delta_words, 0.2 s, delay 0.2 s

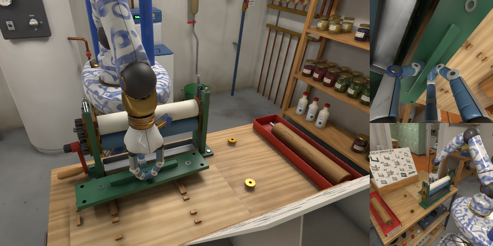R -89 454 460, 1 100 -4, 42 -4 -91, 6, tips 0 -23 145, 5 2 147, -5 2 146. Base. Camera 519, 1 54 84, 100 -2 0

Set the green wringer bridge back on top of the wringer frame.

R up 5 away 1 tipaway 0 open 41t500534478i459477452m540477452 B500500500
